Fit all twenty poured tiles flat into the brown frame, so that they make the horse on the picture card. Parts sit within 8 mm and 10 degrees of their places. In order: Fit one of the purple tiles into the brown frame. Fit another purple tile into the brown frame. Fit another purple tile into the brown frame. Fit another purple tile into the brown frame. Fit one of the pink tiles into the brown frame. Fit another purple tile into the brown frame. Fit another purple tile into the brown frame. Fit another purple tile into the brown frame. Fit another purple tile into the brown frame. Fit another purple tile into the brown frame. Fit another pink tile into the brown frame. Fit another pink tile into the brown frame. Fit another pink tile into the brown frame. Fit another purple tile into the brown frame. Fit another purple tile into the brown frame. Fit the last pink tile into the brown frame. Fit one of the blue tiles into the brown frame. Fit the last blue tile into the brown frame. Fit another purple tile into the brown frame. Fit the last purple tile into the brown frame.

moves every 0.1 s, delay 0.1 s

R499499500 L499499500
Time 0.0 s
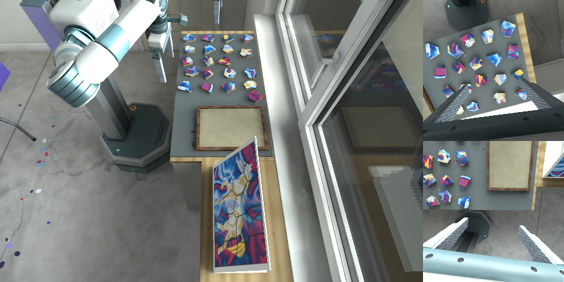C560 R460672432500600500486500401128e412620364 L513688544500600500513500599128e471635617

R499498501 L499498500
R499494501e502496501 L499494500e501496498
R499489501e502490501 L499489501e501490499
R498482500e502483500 L498482501e501484499
R498476500e502477500 L498476501e501478499
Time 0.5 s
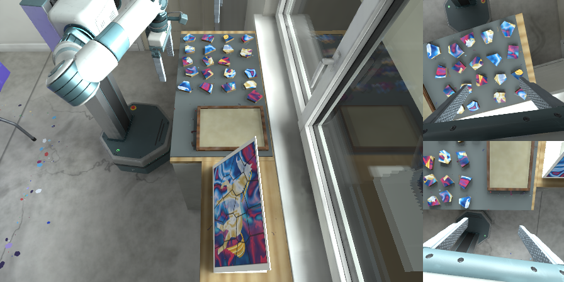C560 R460669432500600500486500401128e412617365 L514686544500600500513500599128e471632617

R498471500e502473501 L498471500e501474498
R499466501e502471502 L499465500e501471497
R499467501e502471502 L499466500e501471497
R499468501e502472501 L499468501e501472498
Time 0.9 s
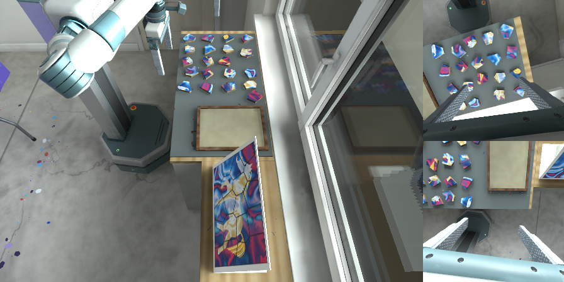C560 R460660432500600500486500401128e412608365 L513676544500600500513500599128e471623617

R499470500e502473501 L499471501e501473498
R499472500e502474501 L499473501e501474498
R499474500e502475501 L499474500e501475498
R499474500e502475501 L498474500e502476498
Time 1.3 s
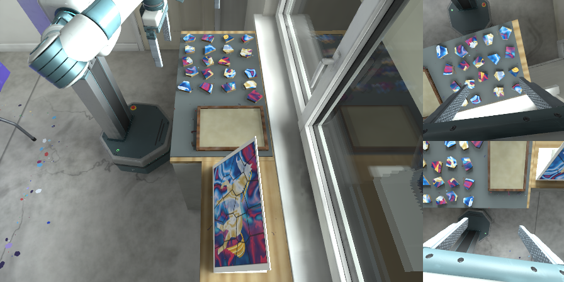C560 R460651432500600500486500401128e411600365 L514667544500600500513500599128e471615617

R499472501e502474501 L498472500e502475498
R498472501e502474501 L498472500e502475498
R498472501e502474501 L499473501e501475498
R498473500e502475500 L499473501e501475498
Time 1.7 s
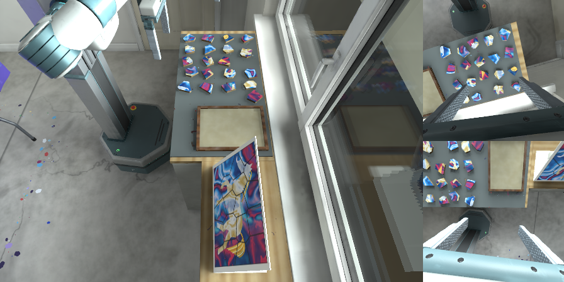C560 R460643432500600500486500401128e412593365 L513659544500600500513500599128e471608617

R499474500e502475500 L499474501e502475499
R499473500e503474500 L499472500e502474498
R499472501e503473501 L499472500e502473498
R499471501e502472501 L498471500e501473498
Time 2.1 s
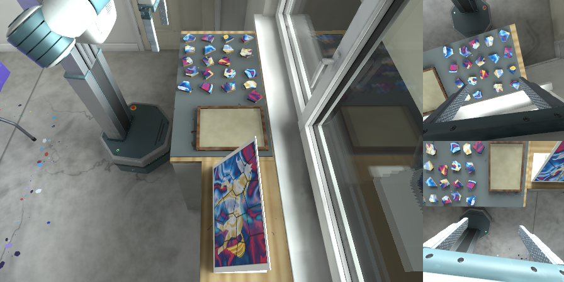C560 R460634432500600500486500401128e412583365 L514650544500600500513500599128e471598617

R498471501e502473501 L498471500e501473498
R498472500e502474501 L498472501e501474498
R498473500e502475500 L499473501e502475498
R499473500e502474501 L499473501e502474498
